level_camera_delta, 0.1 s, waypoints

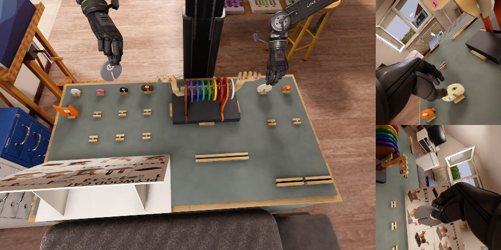R -206 423 422, -16 87 -47, 72 -23 -66, 1, tips 12 33 104, 20 46 106, 5 47 105, -8 36 47, -18 35 43. L 326 622 524, 1 98 -19, -6 19 98, 16, tips 13 -25 105, 20 -53 106, 5 -53 106, -8 -34 55, -19 -34 49. Base. Camera 710, 1 89 46, 100 -1 0

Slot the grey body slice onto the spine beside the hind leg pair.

R561439507503472501499t503513495i498493496m500494497r500499500l501499501 L501500500500501500499t500499500i499501500m500500500r500500500l500500500 B500500500
